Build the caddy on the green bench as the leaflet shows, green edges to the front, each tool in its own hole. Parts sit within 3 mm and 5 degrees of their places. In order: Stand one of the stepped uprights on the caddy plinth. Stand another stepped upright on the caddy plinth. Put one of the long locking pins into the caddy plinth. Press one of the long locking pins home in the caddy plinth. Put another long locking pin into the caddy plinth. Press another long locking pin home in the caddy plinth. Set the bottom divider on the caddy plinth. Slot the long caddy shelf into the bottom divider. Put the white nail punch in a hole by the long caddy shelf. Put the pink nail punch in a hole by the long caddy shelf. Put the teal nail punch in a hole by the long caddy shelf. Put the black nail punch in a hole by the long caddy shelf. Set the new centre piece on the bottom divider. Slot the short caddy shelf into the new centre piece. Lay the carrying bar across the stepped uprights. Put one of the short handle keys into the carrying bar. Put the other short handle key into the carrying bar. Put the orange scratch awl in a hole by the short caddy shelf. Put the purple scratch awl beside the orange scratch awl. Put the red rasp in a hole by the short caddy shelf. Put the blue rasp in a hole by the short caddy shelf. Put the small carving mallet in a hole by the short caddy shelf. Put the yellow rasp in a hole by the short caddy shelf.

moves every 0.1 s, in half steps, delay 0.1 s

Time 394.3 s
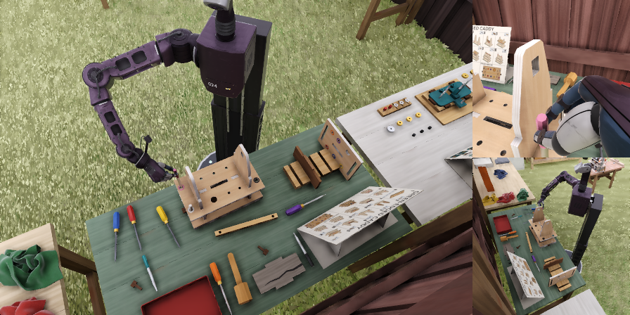C561 R438765379561575526545494411002t515528605i516548605m505538553r491536547l482535543e379696438

R504510502
hold
hold
R502500501
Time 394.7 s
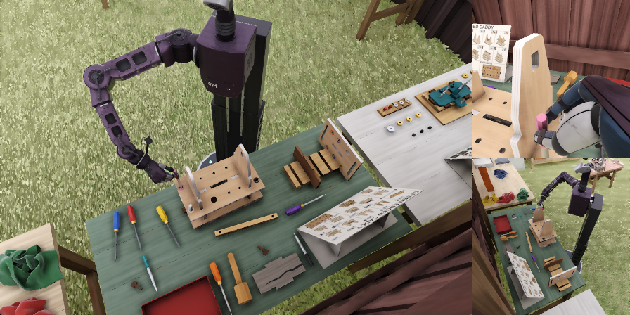C561 R438766379561575526545494411002t515528605i516548605m505538553r491536547l482535543e379697437

hold
Rt502517494
R505508498501500503500
R508526493504502504500
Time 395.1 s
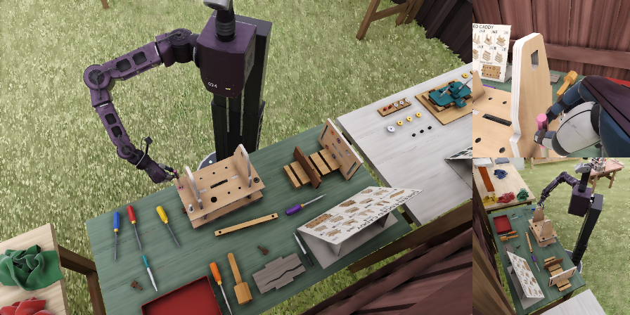C561 R438767379560575526545495411002t514528605i516548605m505538553r491536547l482535543e380697437

R509544491507504504500
R506554492507504504500
R504556496505502503500
R503552499
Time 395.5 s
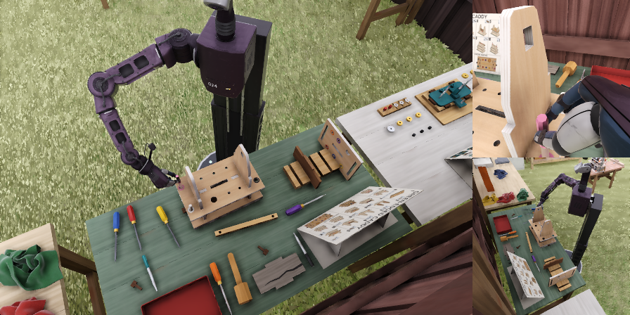C561 R439777378559575529544500410002t514529605i516548605m505538553r491536547l482535543e383703433

R502548501
R502544501
R504534502
hold
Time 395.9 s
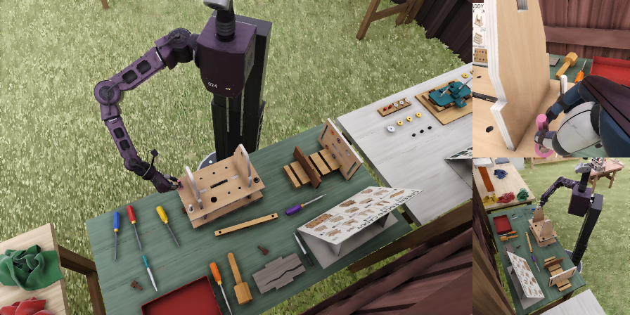C561 R438786378559575529544500410002t514529605i516548605m505538553r491536547l482535543e385710431

hold
R502498501
hold
R502500501
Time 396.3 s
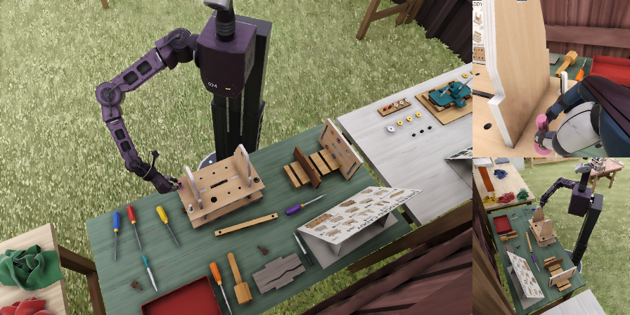C561 R439786377559575529544500410002t514529605i516548605m505538553r491536547l482535543e386710431

R502504501
R502508501
R502508501
R502508501
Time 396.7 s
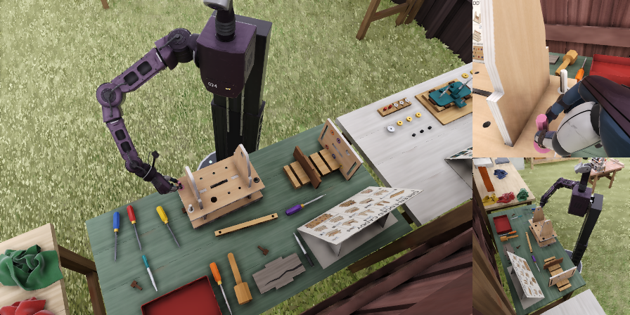C561 R438788377559575529544500410002t514529605i516548605m505538553r491536547l482535543e386712431

R504508502
R504508502
R502506501
hold
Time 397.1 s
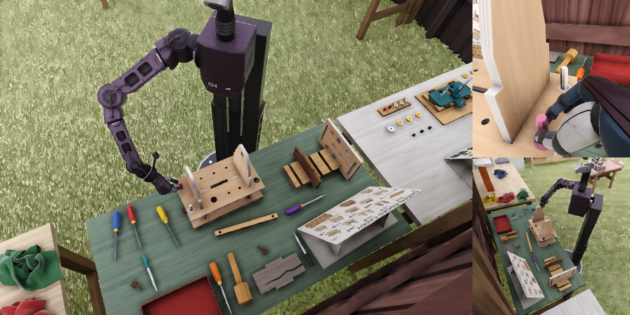C561 R439789377559575529544500410002t514528605i516548605m505538553r491536547l482535543e387713431

R502498501
hold
hold
hold
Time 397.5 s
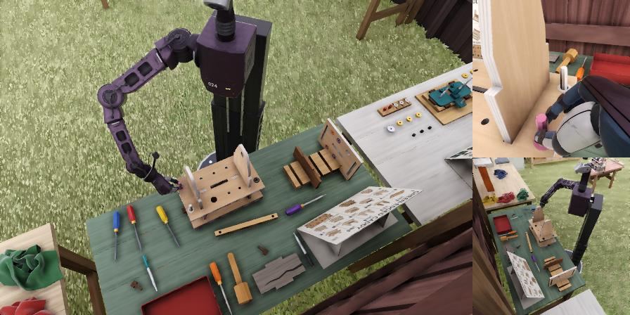C561 R438789377559575529544500410002t514528605i516548605m505538553r491536547l482535543e387713431

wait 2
Rt502509498i499491497
Rt501500500i500499500
Rt500498500i501502500
Rt500496500i501504500
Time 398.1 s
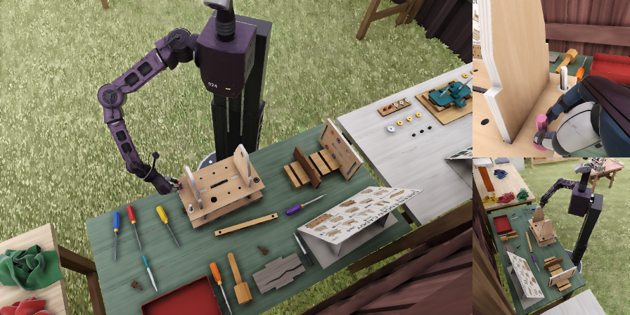C561 R438789377559575529544500410004t514526605i516549606m505538553r491536547l482535543e387713431

Rt500491499i500511499m500499502r500500501l500500501
Rt499489500i498513500m500500505r500498505l500498504
Rt499492500i497509500m500500505r500499503l500499503
Rt499497500m500500505r500498503l501498504
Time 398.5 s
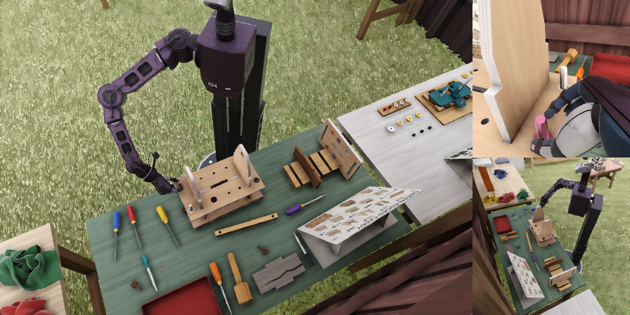C561 R438789377559575529543500410021t513516605i514562605m505537558r492535551l481534546e387713431

Ri498501500m500500504r500498503l501499503
Rm500499504
R502488501r500500502
R502470501m500500501l500500501
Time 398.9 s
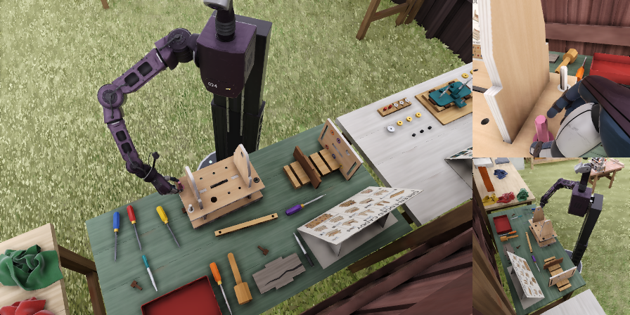C561 R438788377559575529544500410021t513516605i513563605m505536562r492533554l482533549e386712431

R496448498r500500501l500500501
R487432494r500500501
R483432489
R482444491
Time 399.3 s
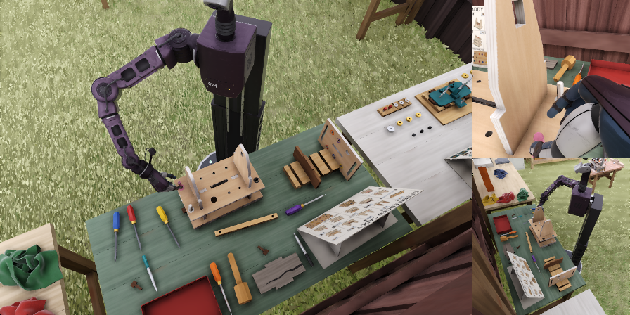C561 R436777376559575528543500410021t513516605i513563605m505537562r492533555l482533550e383703432

R487462494
hold
hold
hold
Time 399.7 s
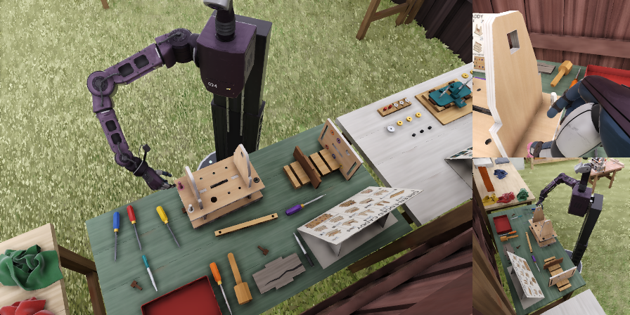C561 R434772375559575529543500410021t513516605i513563605m505537562r492533555l482533550e382700433

B501499501
B505495508
R503498499 B515488522
B526479538
B535471551
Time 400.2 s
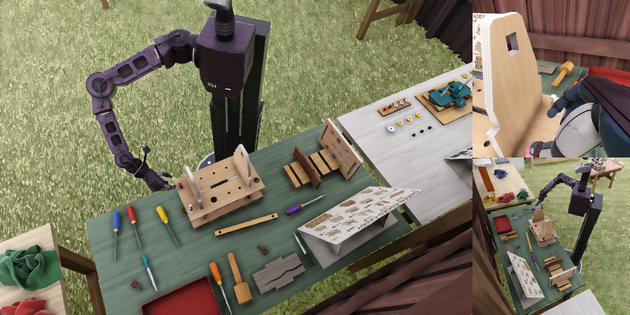C561 R435771371558576531547500412021t513516605i513563605m505537562r492533555l482533550e378700422

R494506490 B542466561
B547463568
B548462570
B546463568
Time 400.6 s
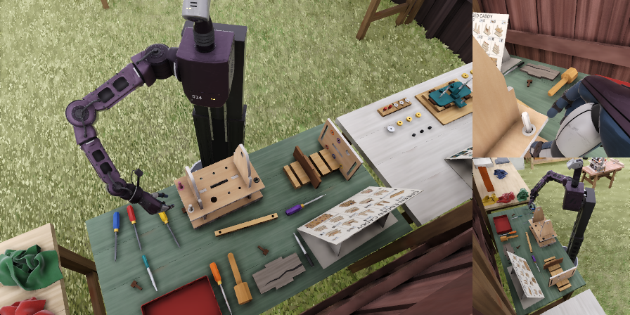C561 R434772347551575542563500422021t513516605i513563605m505537562r492533555l482533550e370700386

B542467561
B536472551
B526479538
B516487524
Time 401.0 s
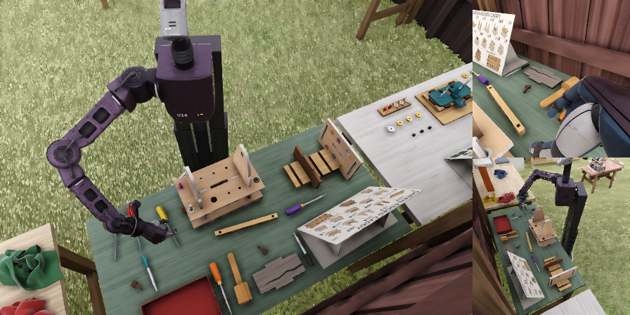C561 R439773326543575550576500435021t513516605i513563605m505537562r492533555l482533550e369700356

B506494511
B504492511
B507482523
B513470539
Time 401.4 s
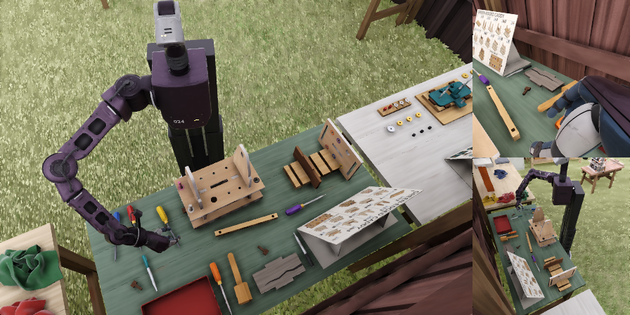C561 R442771322540576552579500439021t513516605i513563605m505537562r492533555l482533550e368700349

B518460551
B523453561
B525449566
B525448568
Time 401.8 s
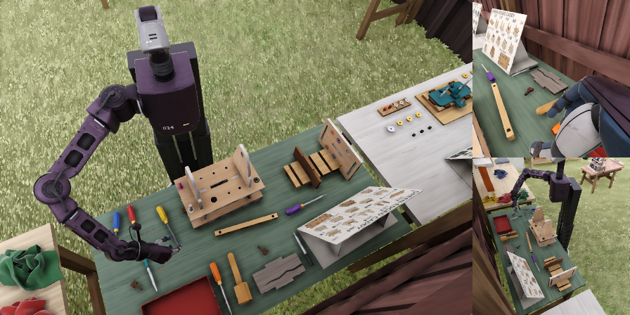C561 R442772311532575558588500452021t513516605i513563605m505537562r492533555l482533550e367700324

B525449567
B523454561
B519460553
B514469541
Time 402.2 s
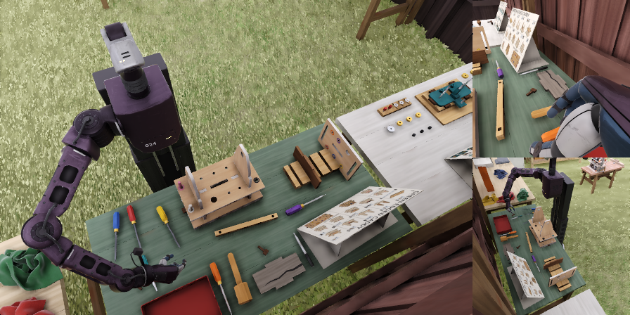C561 R448773296519575563596500471021t513516605i513563605m505537562r492533555l482533550e371700297

B509480527
B504491512
hold
hold
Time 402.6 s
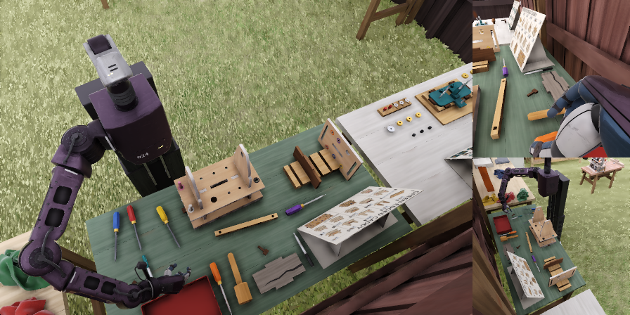C561 R451772293516575564597500476021t513516605i513563605m505537562r492533555l482533550e373700290

hold
hold
hold
hold
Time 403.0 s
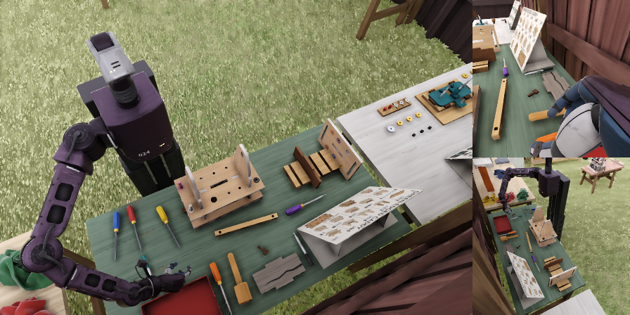C561 R450772294516575564597500476021t513516605i513563605m505537562r492533555l482533550e373700291

hold
hold
R482522504491494500500
R463546506481490502500
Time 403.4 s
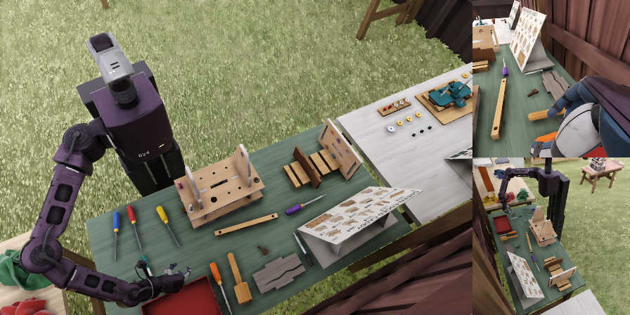C561 R450772294516576564597500476021t513516605i513563605m505537562r492533555l482533550e373701291

R445566508472486502500
R437572509468482502500
R435574510464480500500
R437572509464480500500
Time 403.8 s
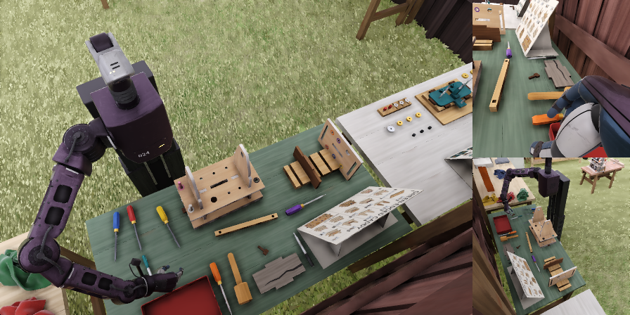C561 R439786294509586550599497487021t513516605i513563605m505537562r492533555l482533550e367705293

R440568508464482500500
R441562506463482497500t500502500i500498500
R443556507463482497500t500501500i500499500
R445552508463482497500i500499500
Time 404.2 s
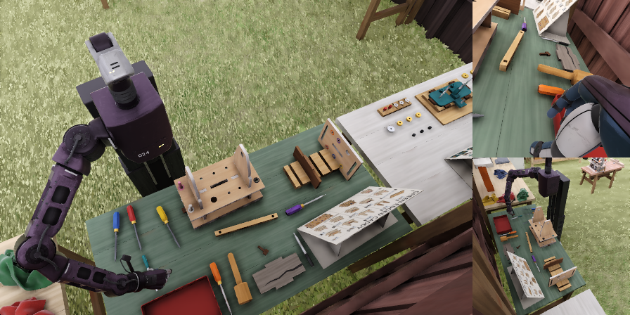C561 R425801295505597525600494503019t513517605i513562605m505537562r492533555l482533550e360711297

R449546508464482496500t500506499i500495499
R452540507465482494500t500503500i500497500
R453534508465484494500t500505499i500495499
R454528511463484493500t500499500i500501500
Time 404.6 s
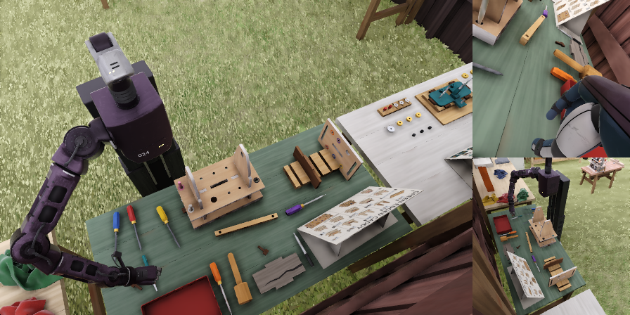C561 R416809295506600504599493515014t513521604i513559605m505537562r492533555l482533550e351716303

R458522513463484493500i500501500
R460518513464484491500
R464512513465484489500
R463506515465484489500
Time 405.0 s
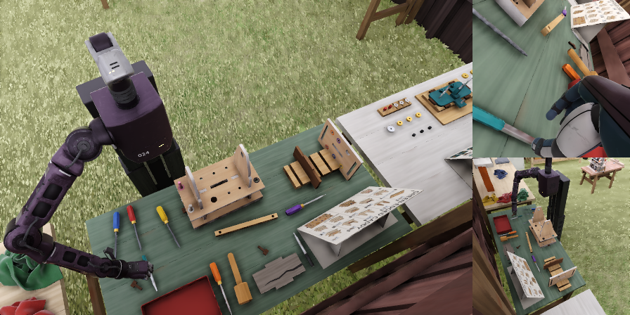C561 R407814297514597478595493529015t513520604i513559605m505537562r492533555l482533550e341721313

R465498516463486488500
R468494520463486488500
R466488528464486487500
R463484533464488487500
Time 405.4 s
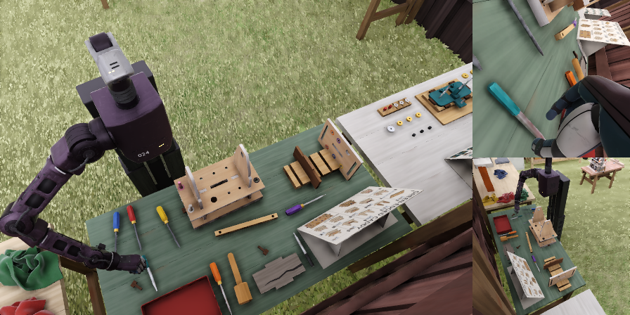C561 R401813299523588460592494539015t513520604i513559605m505537562r492533555l482533550e331725328

R463484533470492487500
R470486530476494490500
R485492517485496495500
R496498507
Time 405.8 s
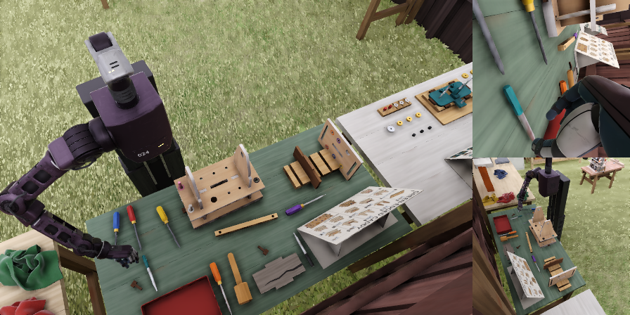C561 R395809305533577445589495545015t513520604i513559605m505537562r492533555l482533550e324726342

R503500499
hold
hold
hold
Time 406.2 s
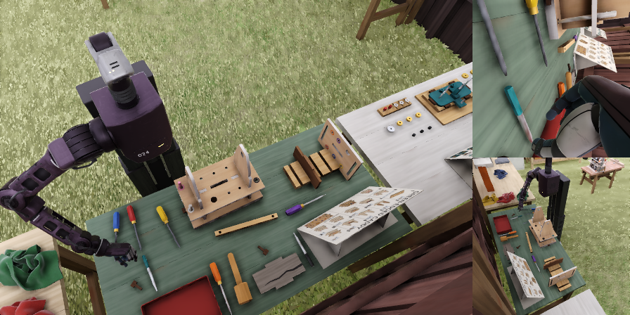C561 R394809305533576444589495546015t513520604i513559605m505537562r492533555l482533550e324726343

hold
R503500499
hold
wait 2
R515516510
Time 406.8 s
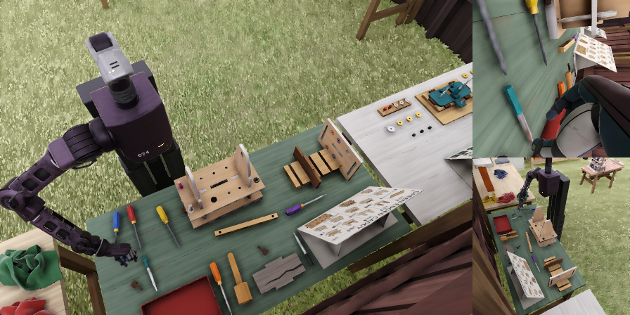C561 R394809305533576444589495546015t513520604i513559605m505537562r492533555l482533550e324726343

R529534519
R539546524
R538548526502498501500
R533546523
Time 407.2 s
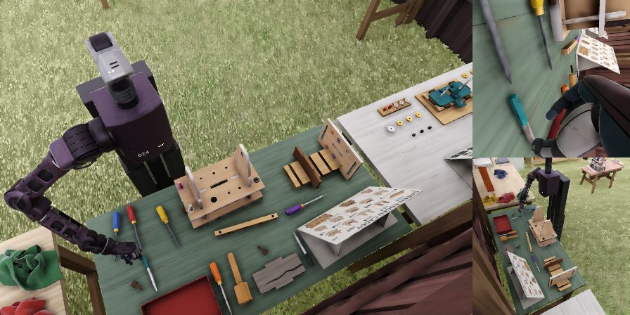C561 R400816309533576444589495546015t513520604i513559605m505537562r492533555l482533550e329735345

R523542516
R512536508
R505530503500500500500
R502518501
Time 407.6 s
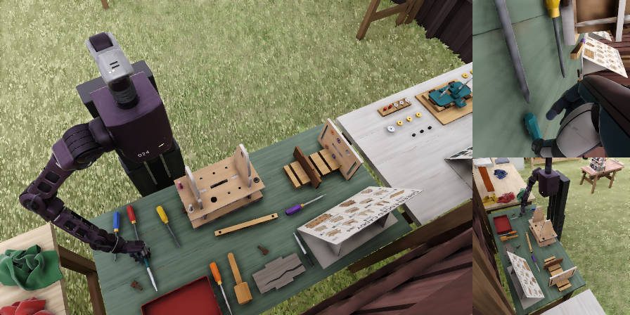C561 R403824311533577445588495547015t513520604i513559605m505537562r492533555l482533550e334741347

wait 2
R502500501
R502502501
R502504501
R502500501
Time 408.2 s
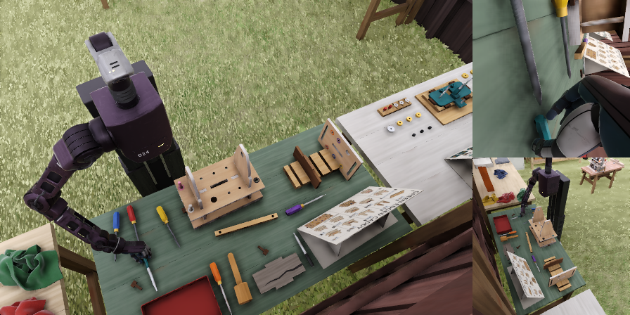C561 R403826311533577445588495547015t512520604i513559605m505537562r492533555l482533550e334742347

Rt501500500
Rt501501501
hold
hold
R503500499
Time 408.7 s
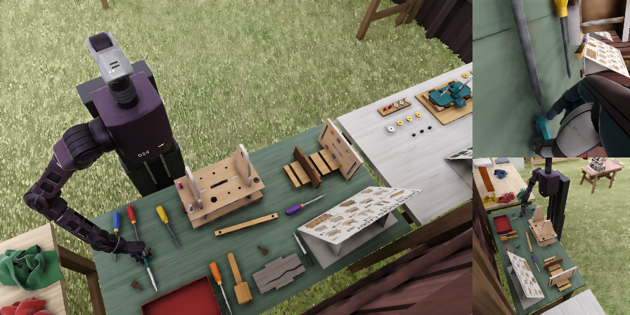C561 R403826311533577445588495547014t512521605i513559605m505537562r492533555l482533550e334741347

Rt501503499
Rt501507499i500496500
hold
Rt500504500
Rt500503500i500496500
Rt500503500
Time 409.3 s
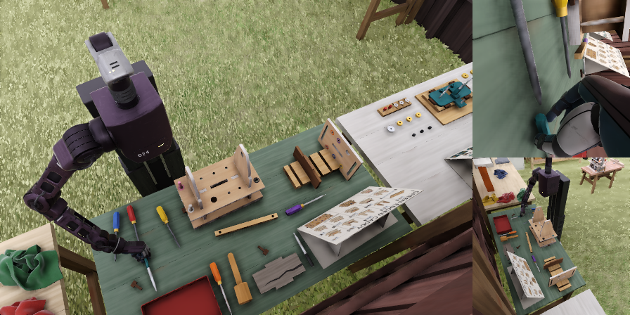C561 R403826311533577445588495547007t513526604i513555605m505537562r492533555l482533550e334742347

Rt500504500i500496500
Rt500504500i500496500
Rt500501500i500496500
Rt500503499i500497499
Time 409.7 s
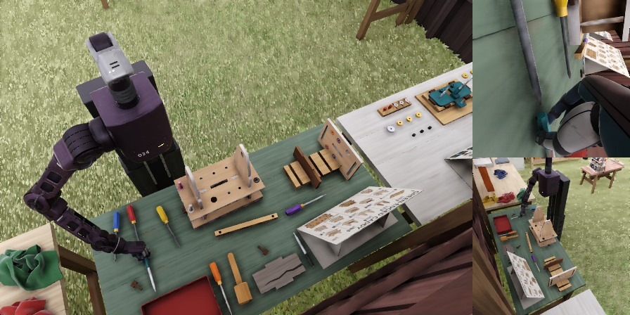C561 R403826311534577445588495547003t513529605i513552606m505537562r492533555l482533550e334742347

Rt501510497i502491497m500500498r500501499l500500499
Rt502516494i503486494m500500497r500500497l501500498
Rt502516494
Rt501516494i502485494m500500497r500500498l501500498
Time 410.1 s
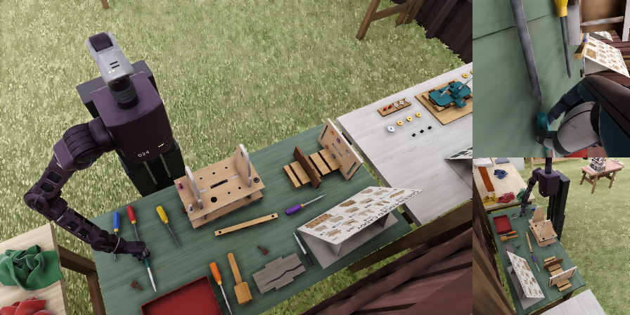C561 R403826311533577445588495547000t513531604i514550605m505537560r492533553l483533548e334742347

Rr500500498l500500498
Rm500500497r500500498l500500498
Rr500500498l500500498
hold
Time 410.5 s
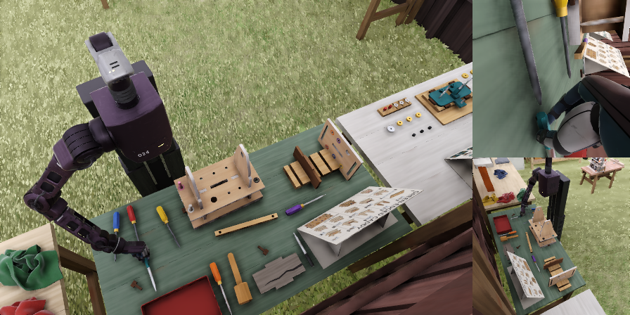C561 R403826311533577445588495547000t513531604i514550605m505537556r492533550l482533546e334742347

R503498499t502516494m500500498r500501498l500501498
R503492499505498503500
R504482497511498505500
R503474495516500508500m500501498r500501499l500501499
R508470493521500511500
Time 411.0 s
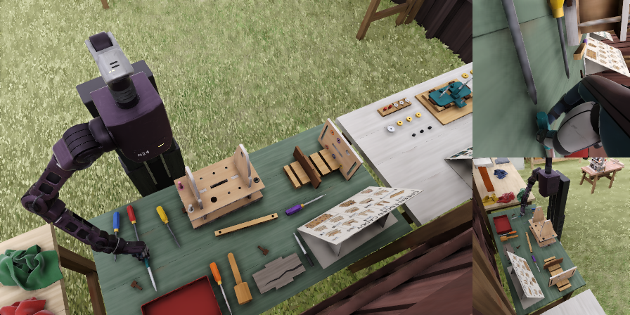C561 R404824311532580449588495547000t513531604i514550605m505537554r492534548l482534544e333737341

R512462490529498514500
R511454487531498518500
R505454485533500519500r499501499
R506456483533500519500
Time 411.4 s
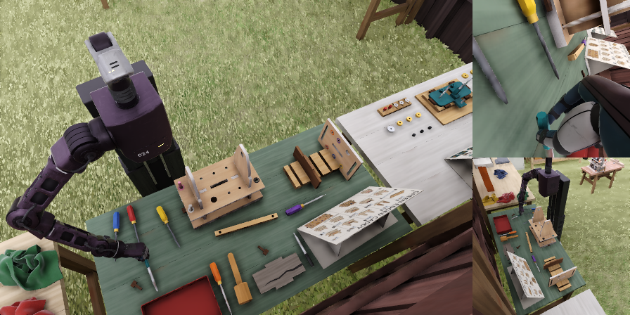C561 R405817310524591465588495546001t513531604i514550605m505538553r492535548l482535543e336724320

R510458480534500517500e540438424
R512458477535500520500e541444436
R514458476535500520500e543454445
R516458472535500520500
